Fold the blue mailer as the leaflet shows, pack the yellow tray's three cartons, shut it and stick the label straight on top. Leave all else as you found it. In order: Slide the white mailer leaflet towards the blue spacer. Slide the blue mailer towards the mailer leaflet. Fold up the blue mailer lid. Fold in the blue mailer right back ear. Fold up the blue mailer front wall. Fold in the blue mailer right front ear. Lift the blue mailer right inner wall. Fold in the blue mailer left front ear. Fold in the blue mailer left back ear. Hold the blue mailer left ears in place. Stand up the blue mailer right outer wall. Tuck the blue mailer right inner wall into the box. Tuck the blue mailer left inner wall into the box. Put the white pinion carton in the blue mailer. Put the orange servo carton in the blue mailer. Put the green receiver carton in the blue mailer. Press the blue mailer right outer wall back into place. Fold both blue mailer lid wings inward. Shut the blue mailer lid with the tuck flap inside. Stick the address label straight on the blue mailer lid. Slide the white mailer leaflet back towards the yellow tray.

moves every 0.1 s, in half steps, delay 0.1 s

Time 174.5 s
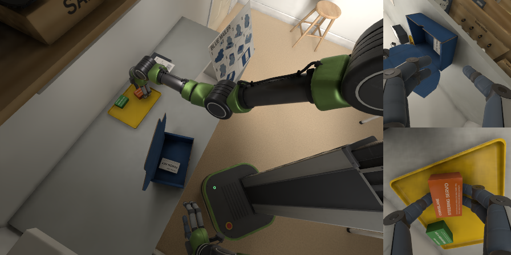C567 R452699382496600495573500432040t500471645i512528646m488529646e539622327 L512672240471564571487571430052t500535646i512467646m488466647e614639195

R501492498
R501470498
R503444499
R503424499
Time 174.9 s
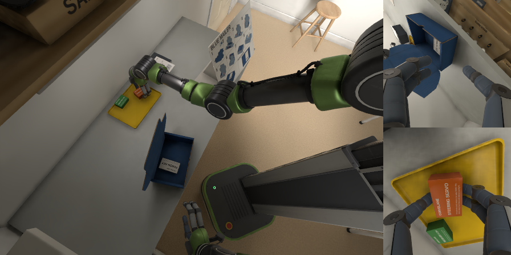C567 R452697382496600495573500432040t500471645i512528646m488529646e539622327 L512672240471564571487571430052t500535646i512467646m488466647e614639195

R503418499
R503436499
R503460499
hold
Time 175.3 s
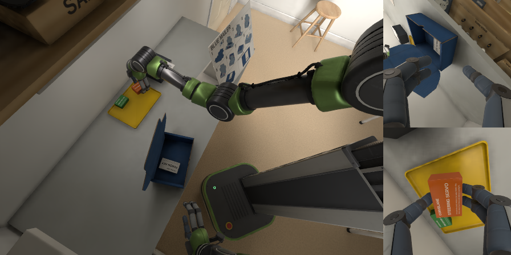C567 R452686382495600495573500432040t500471645i512528646m488529646e541624326 L512672240471564571487571430052t500535646i512467646m488466647e614639195

R503492499
hold
hold
hold
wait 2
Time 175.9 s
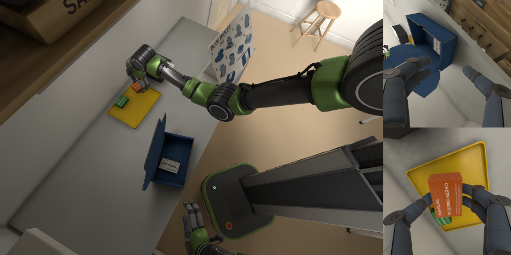C567 R452685382496600495573500432040t500471645i512528646m488529646e541624326 L512672240471564571487571430052t500535646i512467646m488466647e614639195

R501496498
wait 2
R542492480501514503500
R585490460501528503500
R622490442503540504500
R634486435503546504500
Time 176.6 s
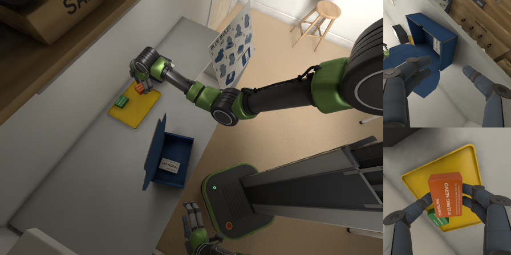C567 R459685379494600496568501426040t500471645i512528646m488529646e545627323 L512672240471564571487571430052t500535646i512467646m488466647e614639195

R637486430503548504500
R632486425500548504500
R625484417499546506500
R615482410497542507500
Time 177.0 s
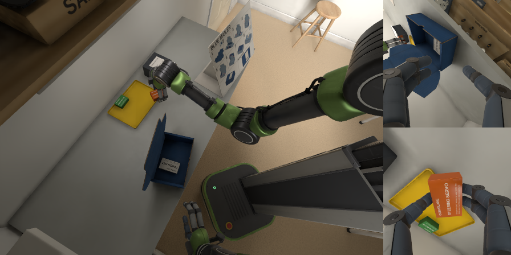C567 R481682366490600499545503411040t500471645i512528646m488529646e568637307 L512672240471564571487571430052t500535646i512467646m488466647e614639196

R607478400495538511500
R599476392491536514500
R587476382491534515500
R576476376489532515500
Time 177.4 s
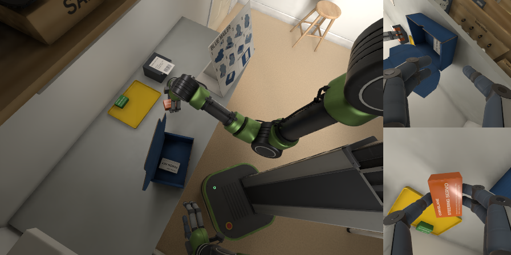C567 R495680353484599499528503404040t500471645i512528646m488529646e582639299 L512672240471564571487571430052t500535646i512467646m488466647e614639196

R557478370490532513500
R541482365490534511500
R521488362492536507500
R505492359491538505500
